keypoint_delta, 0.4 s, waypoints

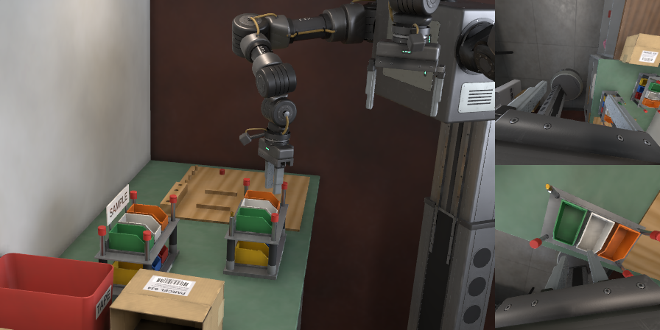R 95 623 1644, -1 100 -1, -43 0 90, 36. L 308 294 1240, 0 100 0, -95 0 32, 110. Base. Camera 840, 1 33 95, 100 -4 0

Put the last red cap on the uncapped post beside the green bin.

R488536649481501500507499509 L499501499501500500501499500 B500500500
